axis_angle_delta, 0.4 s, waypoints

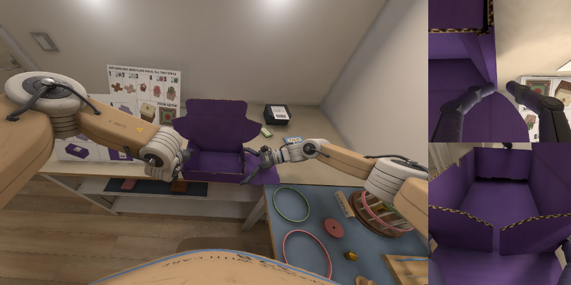R 443 -110 821, 4 91 -40, 100 -5 0, 126, tips 0 -91 135, 0 83 139. L 469 125 890, 75 -3 -66, 4 100 0, 14, tips 0 17 146, 0 -13 145. Base. Head 0 49. Camera 96 -2 1364, 66 0 -75, 0 -100 0

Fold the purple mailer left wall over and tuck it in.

right position: 0.1 0.0 -0.1; rotation: -0.19 -0.88 0.43 0.1; thumb: 0.0 1.3 0.6; index: 0.0 -2.1 0.8
left position: -0.1 0.3 -1.4; rotation: 0.44 0.87 0.21 1.3; gripper: 3.4; thumb: 0.0 0.0 0.0; index: 0.0 -2.0 0.7
base: 0.0 0.0 0.0
